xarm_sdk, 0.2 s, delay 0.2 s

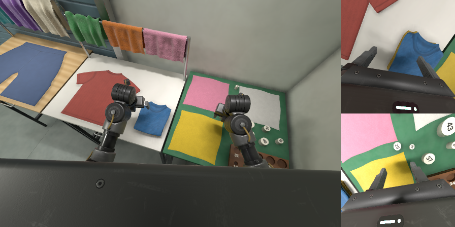R 457 -253 891, 19 -7 -98, -40 -92 -2, 65. L 505 195 903, 29 0 -96, 0 -100 0, 110. Base. Camera 115 2 1563, 48 2 -88, 4 -100 0
right.set_servo_cartesian([457.0, -252.9, 891.4, -179.1, -11.6, -23.6])
right.set_gripper_position(503)
left.set_servo_cartesian([505.4, 195.2, 903.1, -180.0, -17.1, 0.0])
left.set_gripper_position(850)
base.move(0.0, 0.0, 0.0)

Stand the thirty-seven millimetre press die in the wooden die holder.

right.set_servo_cartesian([432.0, -301.9, 884.2, -179.3, -10.2, -39.0])
left.set_servo_cartesian([505.5, 195.1, 903.1, -180.0, -17.1, 0.0])
base.move(0.1, 0.0, 0.0)
